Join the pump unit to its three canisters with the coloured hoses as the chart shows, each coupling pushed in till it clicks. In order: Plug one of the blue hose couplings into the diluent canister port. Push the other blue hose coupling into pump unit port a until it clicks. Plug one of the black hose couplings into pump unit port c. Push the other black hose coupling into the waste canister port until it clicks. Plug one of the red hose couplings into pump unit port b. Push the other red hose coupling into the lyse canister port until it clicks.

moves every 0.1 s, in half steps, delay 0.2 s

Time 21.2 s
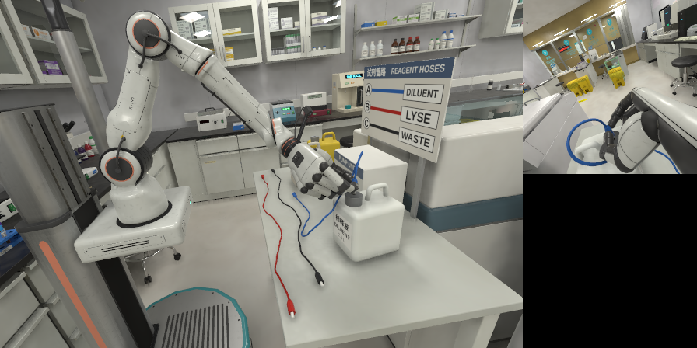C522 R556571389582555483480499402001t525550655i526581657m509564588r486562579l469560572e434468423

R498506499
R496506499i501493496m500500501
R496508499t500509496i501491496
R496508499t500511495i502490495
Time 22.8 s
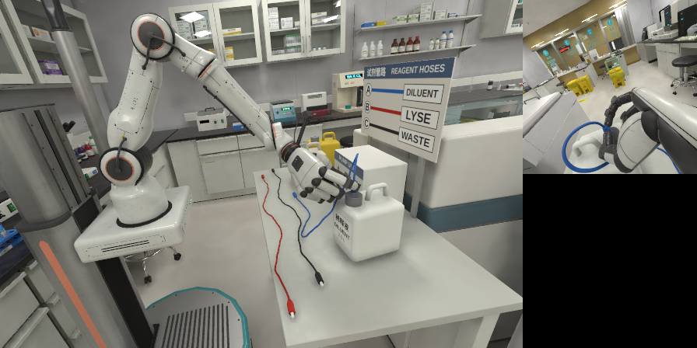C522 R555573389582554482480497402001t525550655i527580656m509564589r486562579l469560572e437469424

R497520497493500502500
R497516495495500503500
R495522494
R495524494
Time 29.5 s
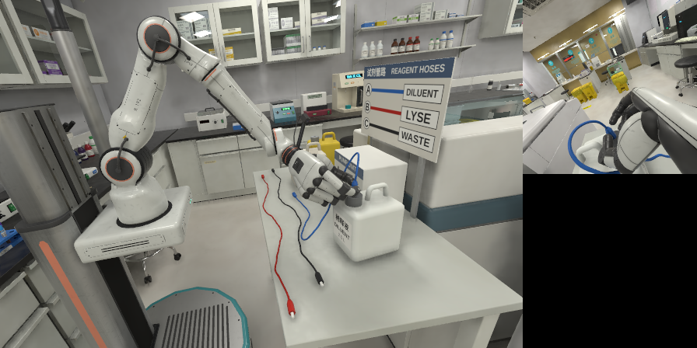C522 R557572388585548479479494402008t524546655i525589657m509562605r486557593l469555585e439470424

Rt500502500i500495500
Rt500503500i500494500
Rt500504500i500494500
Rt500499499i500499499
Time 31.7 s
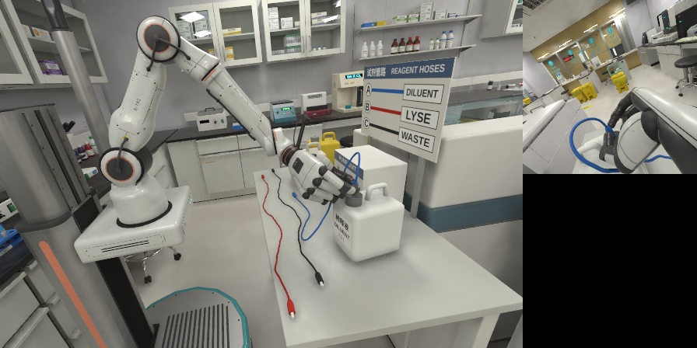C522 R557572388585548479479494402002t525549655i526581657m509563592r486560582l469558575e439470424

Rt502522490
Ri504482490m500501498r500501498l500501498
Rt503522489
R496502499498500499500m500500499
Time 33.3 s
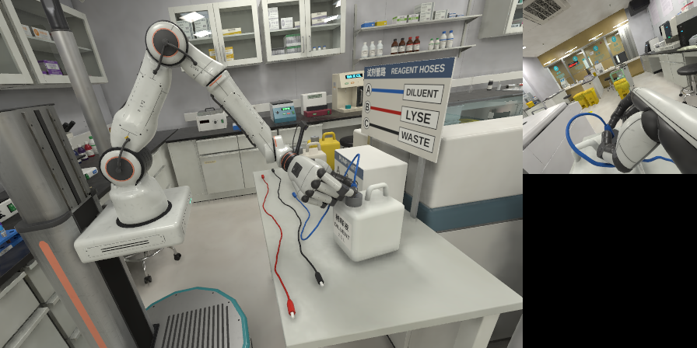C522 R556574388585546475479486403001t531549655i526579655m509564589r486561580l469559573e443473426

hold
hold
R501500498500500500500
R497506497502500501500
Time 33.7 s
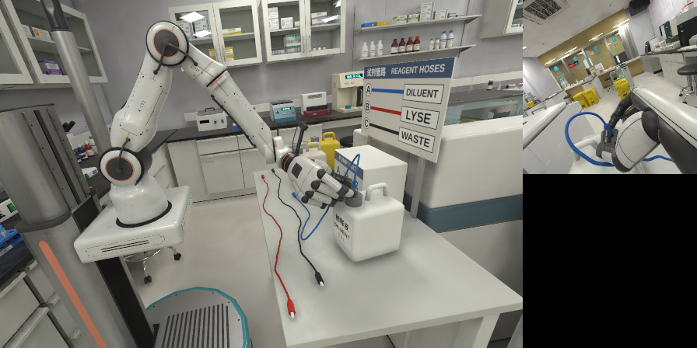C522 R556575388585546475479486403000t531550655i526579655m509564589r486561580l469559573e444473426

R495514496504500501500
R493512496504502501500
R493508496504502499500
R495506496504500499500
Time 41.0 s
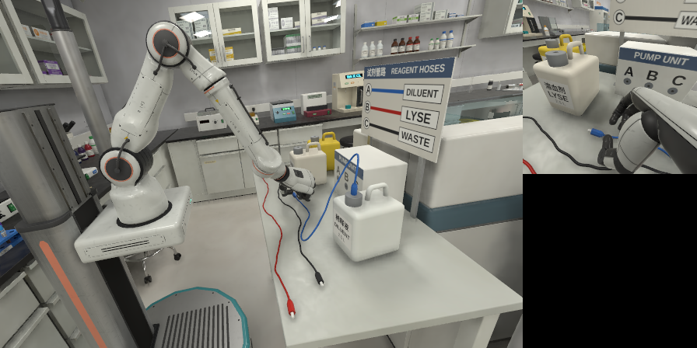C522 R526615470493586550599500514013t525542654i525591656m509562605r486557594l469556584e445474423

hold
R499500504
R498504508
R497504510
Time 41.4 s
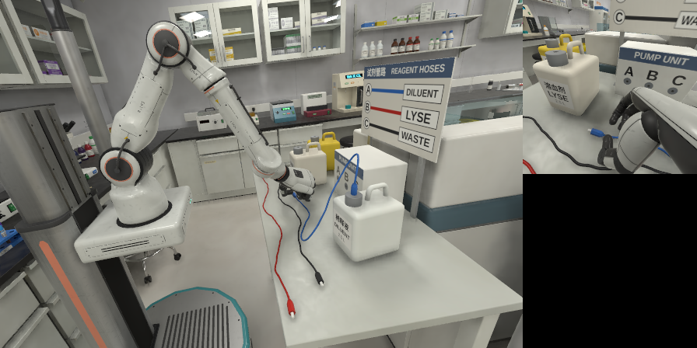C522 R526615470493586550599500514013t525542654i525591656m509562605r486557594l469556584e445474423

R498504508
R498504508
R497504510500498500500
R497504510
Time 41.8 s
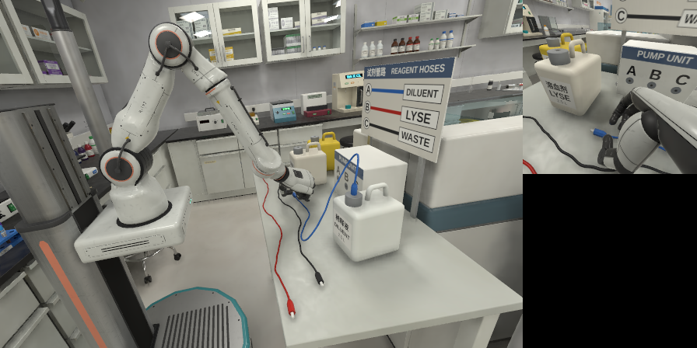C522 R526616472493586550599500514013t525542654i525591656m509562605r486557594l469556584e446475424

R498504508
R498504508
R498504508
R496506507
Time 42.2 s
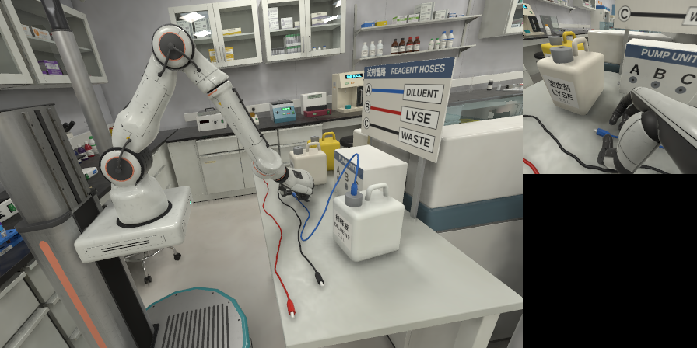C522 R526617475492586550599500515013t525542654i525591656m509562605r486557594l469556584e447476425

R496506505
R496508505
R498508506
R498508506
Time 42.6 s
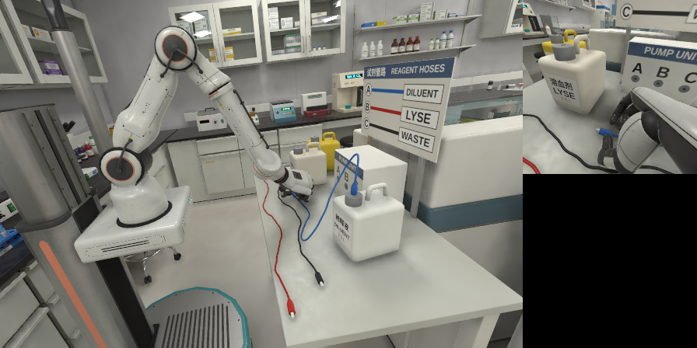C522 R525619476492586550599500515013t525542654i525591656m509562605r486557594l469556584e448477426

R497506503
R498504499
R499504498
R499506498
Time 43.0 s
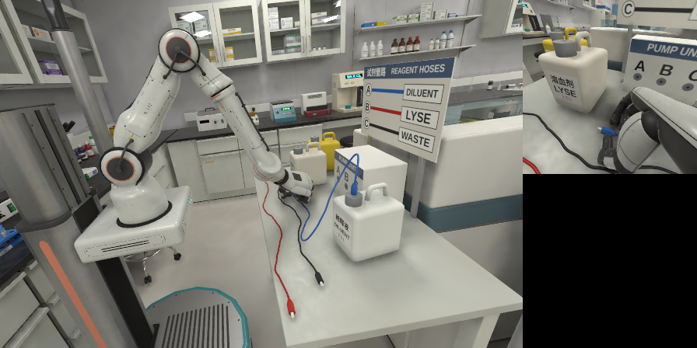C522 R525621477492586550599500515013t525542654i525591656m509562605r486557594l469556584e449478427

R498506499
R498506499
R498504499
R498498499
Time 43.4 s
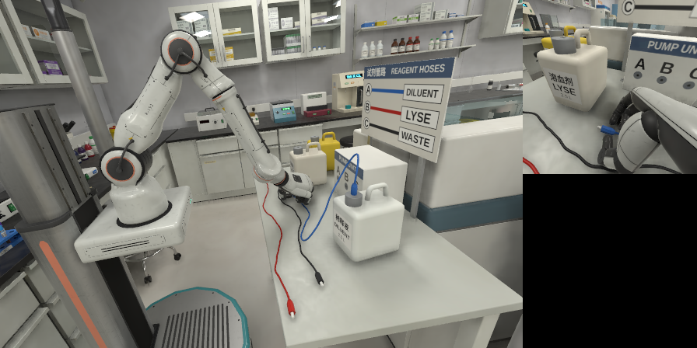C522 R525622477492586550599500515013t525542654i525591656m509562605r486557594l469556584e451479427

Ri499501501
hold
hold
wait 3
R497500497
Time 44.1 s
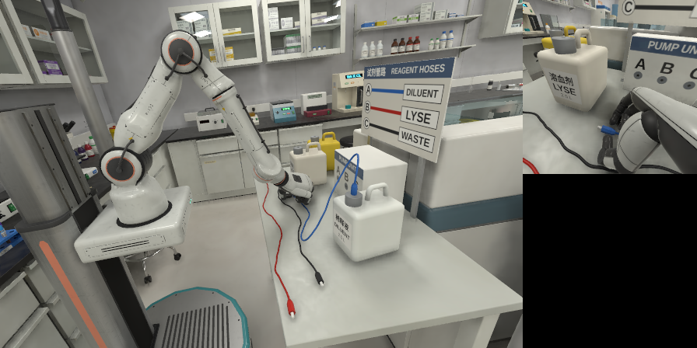C522 R525622477493586550599500515013t525542654i525591656m509562605r486557594l469556584e450479427

Rt500503501i500498501
Rt499505500i500496500
R498500499i501495500
Rt500503500i501495500
Rt500502500i501495500
Rt500502500i500495500
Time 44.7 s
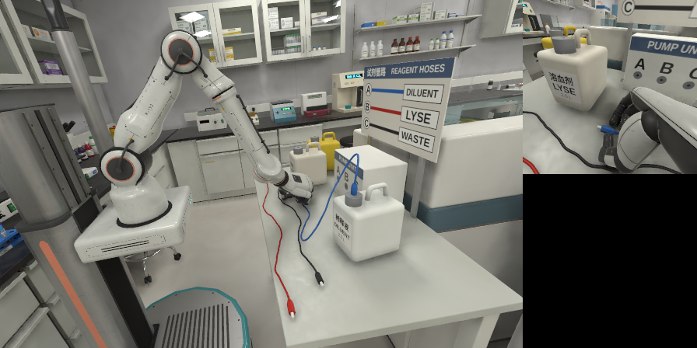C522 R525622477493586550599500515007t524547654i525587656m509562605r486557594l469556584e450479427

Rt500502500i500495500
Rt499503500i500495500
Rt500500499i500499499r500500499
Rt500502498i500498498m500500496r500500496l501501497
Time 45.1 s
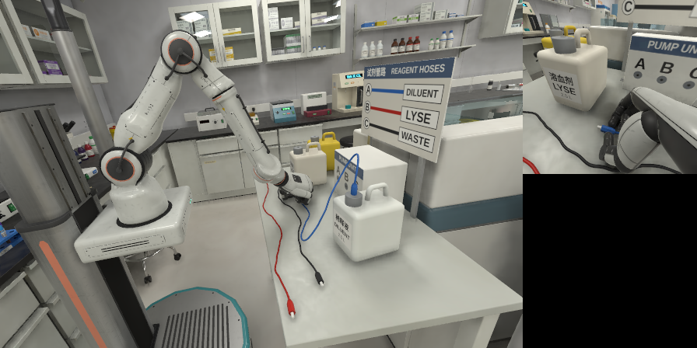C522 R525622477492586550599500515002t525548655i526582657m509562605r486557594l469556584e450479427

Rm500499495l501501496
R498492499t500503499i500497499r500500496
R498484499t500502500i500498500m500500495r500500496l500500497
R499478498l500501497
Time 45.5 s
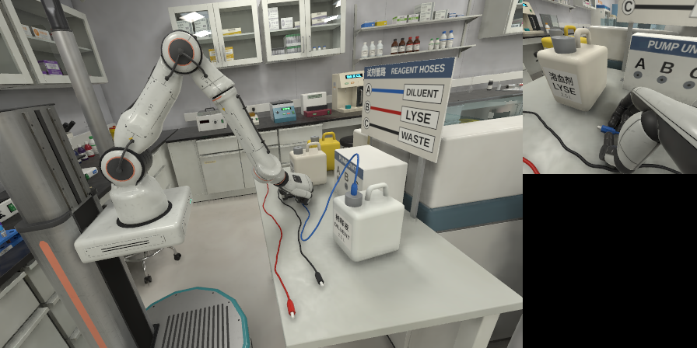C522 R525622477492586550599500515002t524549654i526582656m509562601r486557591l470556581e450478427

R499478498r499501497
Rr499502498
R498494499
hold
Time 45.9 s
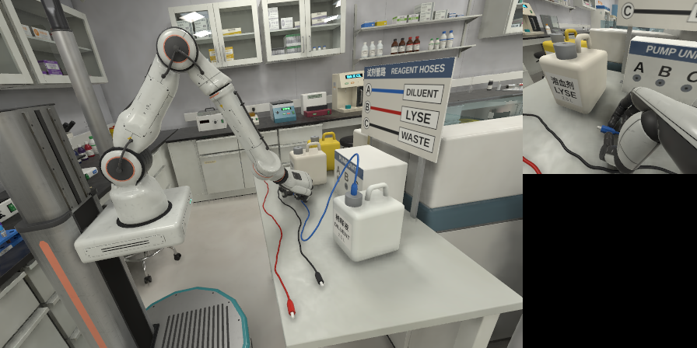C522 R525618477493586550599500515002t524549654i526582657m509562597r486558586l470558578e448476427

hold
R498474499500504500500t501503499i501497498
R499446498498512499500t501505498i501495497m500500498r500501498l501500499
R499422496499520498500t501507497i501493496m500500496r500501497l500501497
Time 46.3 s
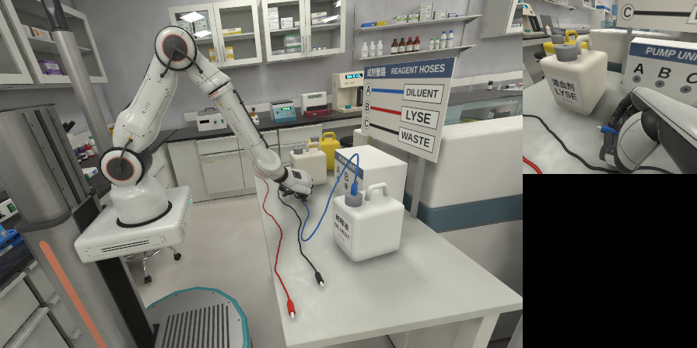C522 R525615477494586550599500512002t525549654i526581656m509562597r486558586l469558578e446475427

R500416494499528498500t501509496i501492496m500500496r500501496
R502426492496530499500t501510496i502491496m500500496r500501496l500501497
R502444492496530499500t501512495i502489495m500501497l500501497
R500464494498524499500t501513495i502488494m500501497r500502498
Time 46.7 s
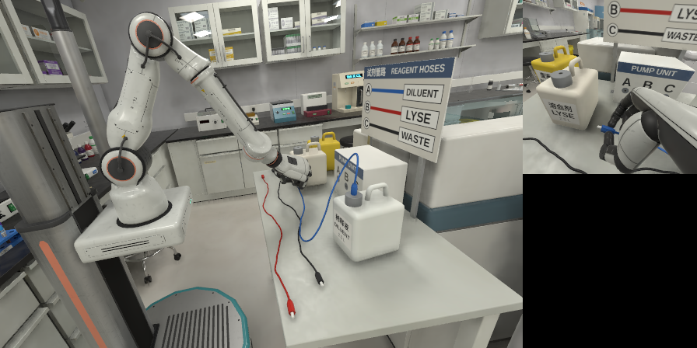C522 R526599475506587549600498492000t525550654i526581656m509562592r486560582l469559574e429466426

R499476496498520499500t502514494i502487493m500502498r499502498
R502482494498518499500
R502484494498516499500m500501499
R502488494498514499500i503486493
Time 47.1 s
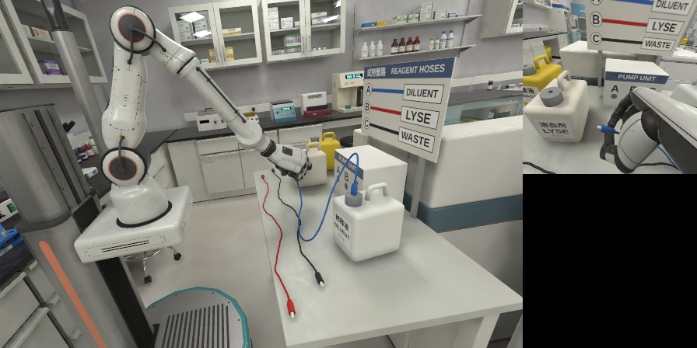C522 R527594474513587547597498477000t524550654i526580656m509564590r485561580l469560572e422463426

R501488496500514500500
R502490494500516500500
R502492494498518499500
R502492494498518499500
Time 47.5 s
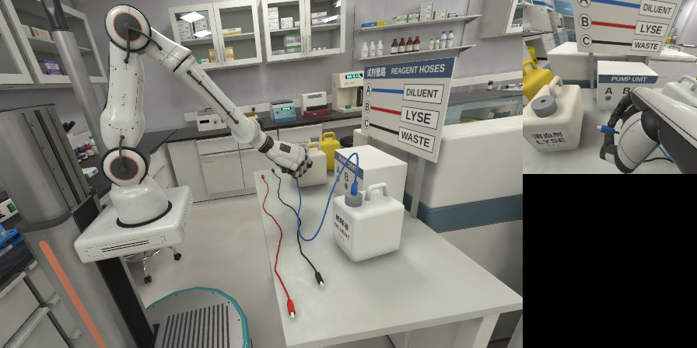C522 R528591473518587545594498466001t524550654i527580656m509564589r485561580l469560572e419462427

R504492493498522499500
R505494489496526499500
R505498489496530499500
R507500490496534501500
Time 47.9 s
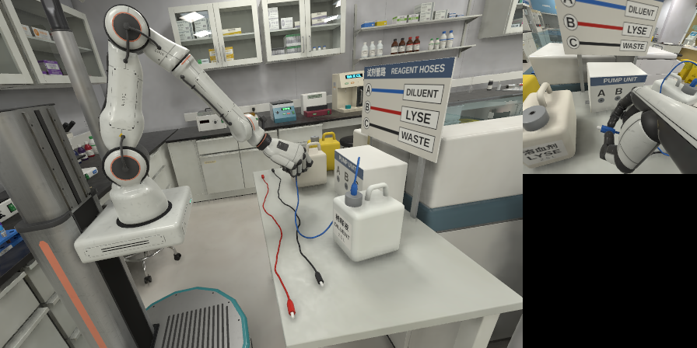C522 R530590471527588539586497448001t524550654i527580656m509564589r485561580l469560572e418462428

R509504490496536501500
R511506491496536501500
R512510493496536501500
R514512494496536501500
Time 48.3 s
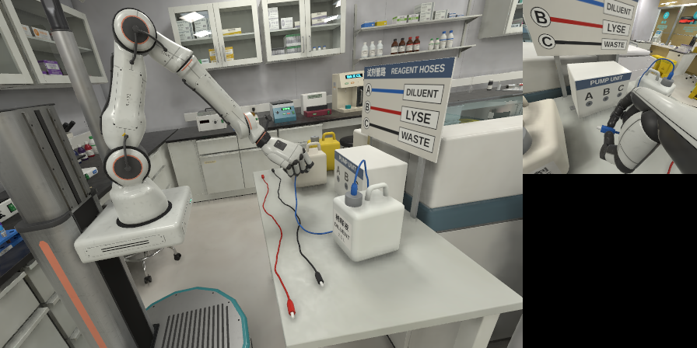C522 R532591469535589530571496430001t524550654i527580656m509564589r485561580l469560572e421463433

R518516495496536501500
R520518496496536501500
R523522499496536501500
R529524502496536501500
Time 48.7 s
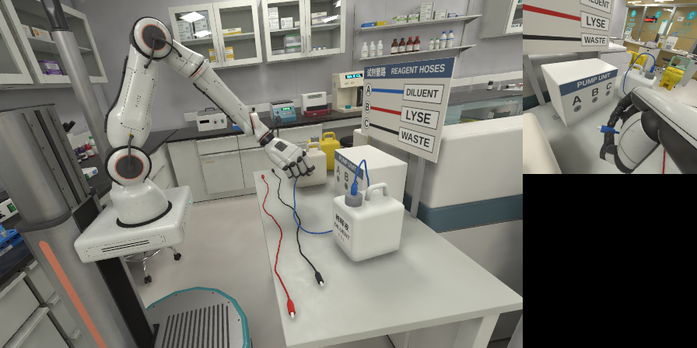C522 R536595467541590516547494412001t524550654i527580656m509564589r485561580l469560572e429468441

R538528505496536501500
R550530507496536501500
R556532508496532501500
R558528509498524501500
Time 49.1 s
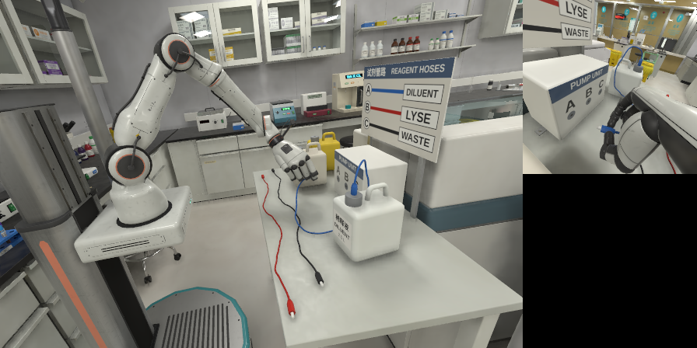C522 R546601468542591502521492403001t524550654i527580656m509564589r485561580l469560572e441479451

R552520507498516499500
R541510504499508498500t503514494
R525504501501504498500
hold
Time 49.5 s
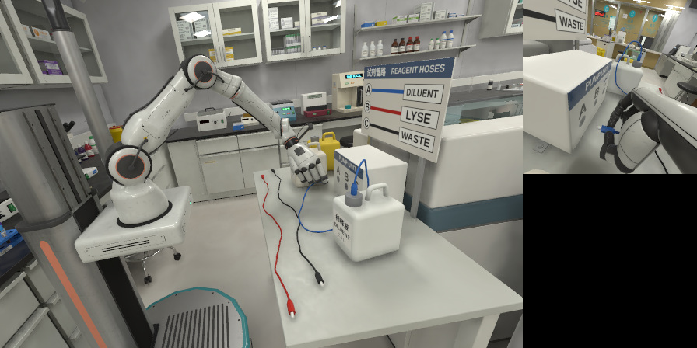C522 R555606470541591496511491401001t524550654i527580656m509564589r485561580l469560572e452492457

R501498498t503513495i501488494
Rt503512495i501489495
Rt502507497i500494497m500500499r500500499l500500499
Rt502506497i501494497
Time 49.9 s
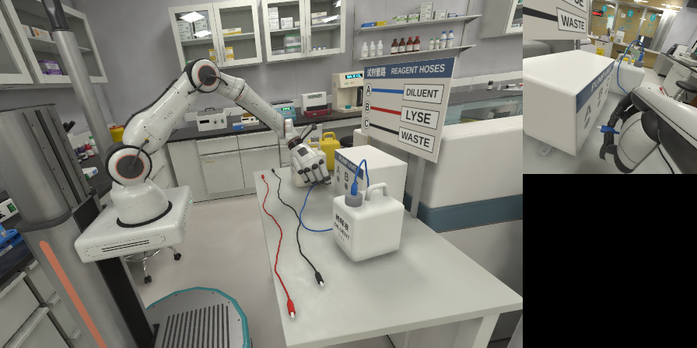C522 R557606470542591496510491401001t525550654i526580656m509564589r485561580l469560572e452493457

Rt501506498l501500500
R502496499501502498500
R510496501502504494500
R511496503500504494500
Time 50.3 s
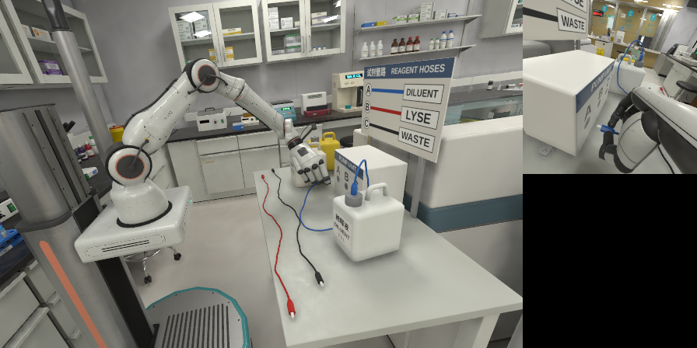C522 R557605470543590496509491401002t526550654i526581657m510564588r485561579l469560572e453493457

R510496503499502496500
R506496502501502496500
hold
hold
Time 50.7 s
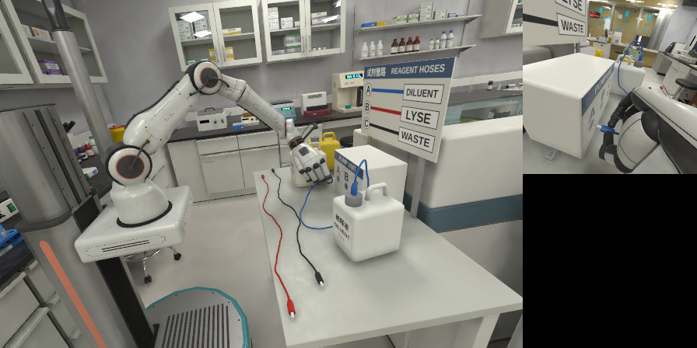C522 R560605471545589495507491401002t526550654i526581657m510564588r485561579l469560572e454495458

hold
R502498501
R504498499
R506500500
R506498500
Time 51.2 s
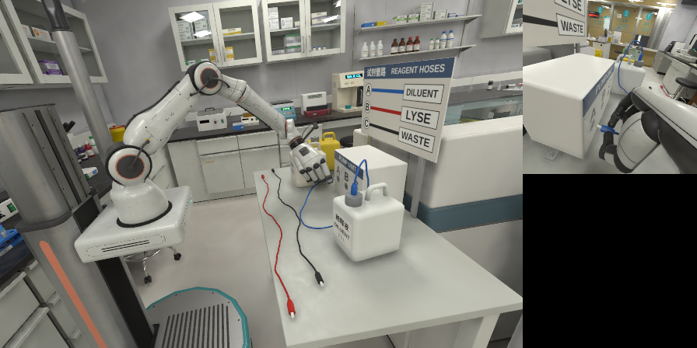C522 R560605471546589495507491401002t526550654i526581657m510564588r485561579l469560572e454495458

R506498500
R507498498
R507498498
R507496498
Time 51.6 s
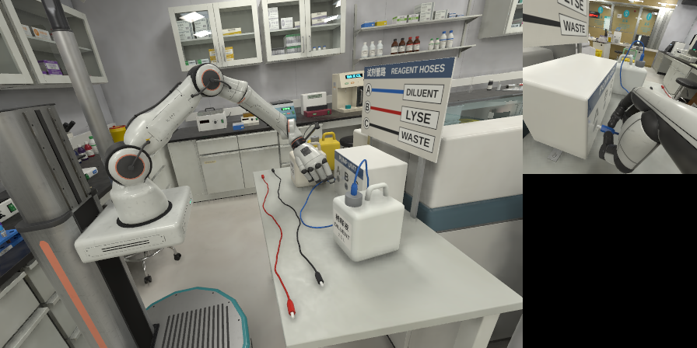C522 R562605471545589495507491401002t526550654i526581657m510564588r485561579l469560572e455497459

R507498498
R507498498t500507497i501493496m500500501
R507496498
R507496498t501508497i501491496
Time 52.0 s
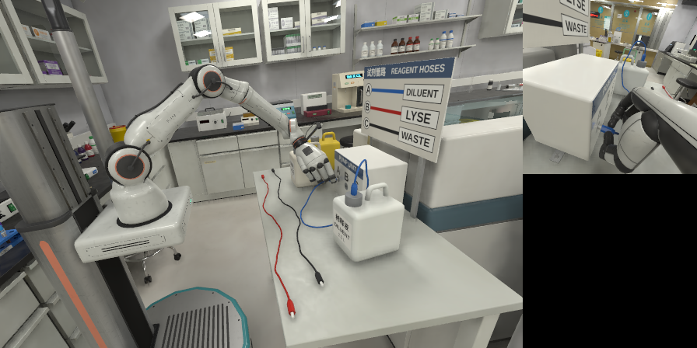C522 R564605471545589495507491401001t525550654i526581657m510564588r485561579l469560572e456498459

R509496498t502510496i502490495
R508498500t502511495i502488494
R506498500t503512495i503487493
R499496498t503513494i503486492
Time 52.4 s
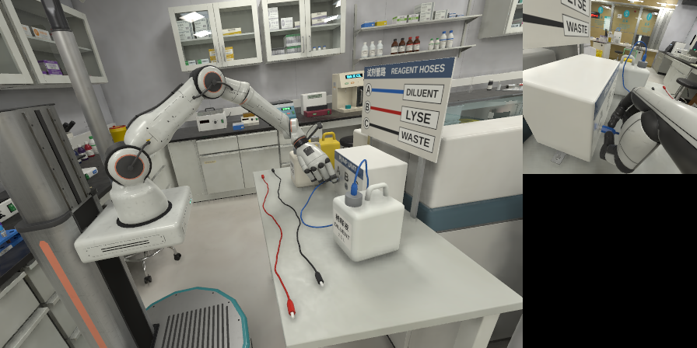C522 R565605471545589495507491401000t524551654i526581656m509564589r485561579l469560572e456498459

Rt503514494
Ri502486492
hold
hold
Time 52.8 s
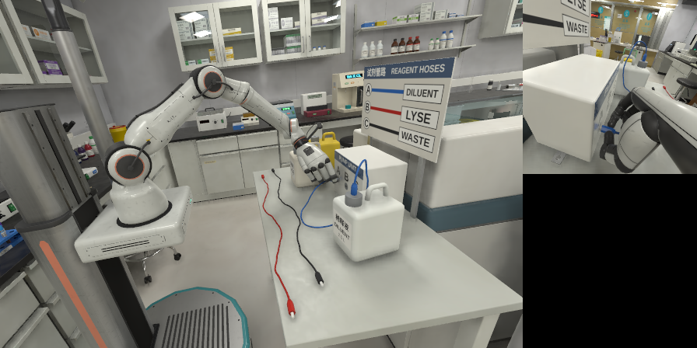C522 R564605471546589495507491401000t525551654i526580656m509564589r485561579l469560572e456498459

hold
R501498498500502500500t504518492i504482490
R506498500501504498500t504519491i504481489
R510498501501508498500t504520491
R513498500501508498500
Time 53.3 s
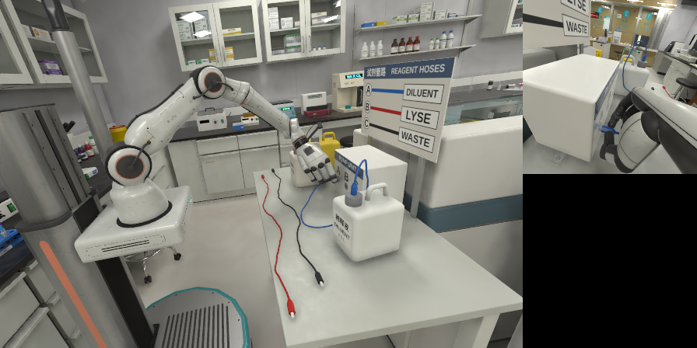C522 R565605471546589494505491400000t524551654i526580656m510564589r485561579l469560572e456499459

R513498500500508500500
R513496500500508500500
R515496498t504519490
R515498498501502498500
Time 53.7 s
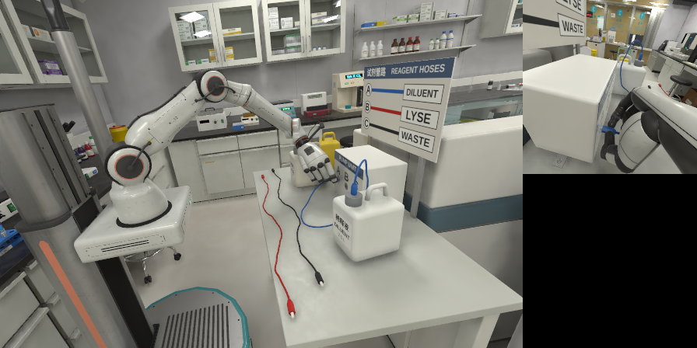C522 R565605472546588491499491400000t523551654i526580656m510564589r485561579l469560572e458502460

hold
R511498497
R513498498
R513498498
R515498498
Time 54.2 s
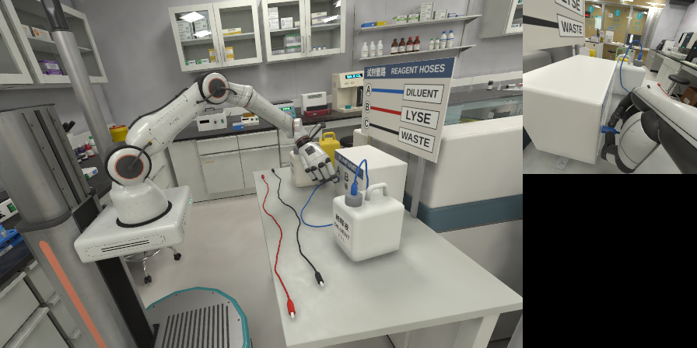C522 R566605471546588491498491400000t522551654i526580656m510564589r485561579l469560572e458503460

hold
R513498498
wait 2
R501498498
R503498497500498500500
R505498497501498502500
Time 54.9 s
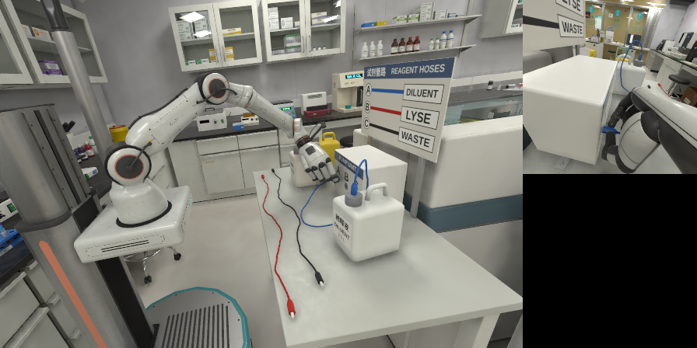C522 R566605471547588491499491400000t522551654i526580656m510564589r485561579l469560572e458503460

R503496497501498502500
R499496496
R497498497500498500500
R497496497500498500500
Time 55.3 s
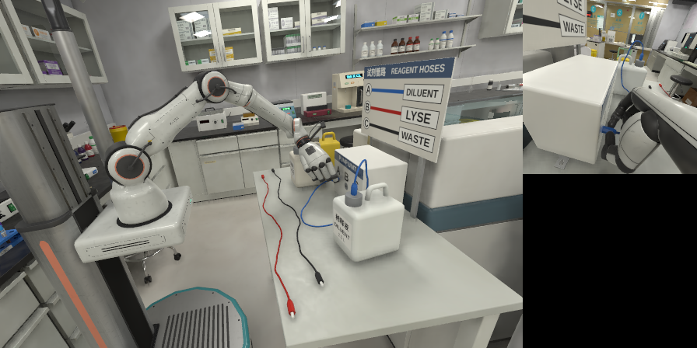C522 R566605471546588492500491400000t522551654i526580656m510564589r485561579l469560572e458502460

R495496496
hold
hold
Rt503517491i503484491
Rt501507497i501493497
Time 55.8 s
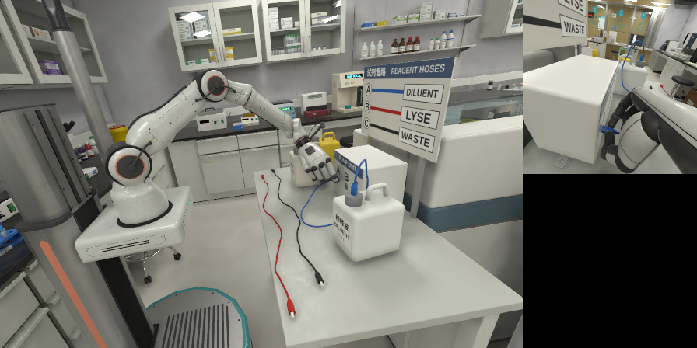C522 R566605471546588493501491400000t523551654i526580656m510564589r485561579l469560572e458501460

R495498496500498500500t500499500i501500500l500500501
Ri500501500l500500501
Rt500498500i500502500l501500500
Rt500498499i499502499l501500500
Rt500496500i499505500m500500501r500500501
